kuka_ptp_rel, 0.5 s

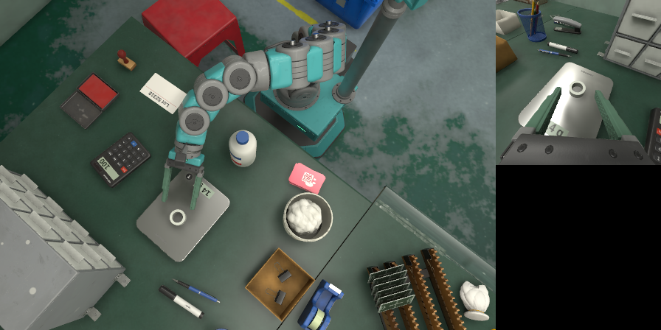R joints 39 -1 -22 22 92 24 111, 662 32 74, 73 33 -59, 41 -91 0, 66. Torso joints 188. Camera 662 265 1060, -19 -15 -97, -64 77 0

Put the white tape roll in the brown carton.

PTP_REL {A1 -0.13, A2 0.06, A3 -0.08, A4 -0.09, A5 0.03, A6 -0.08, A7 0.30}
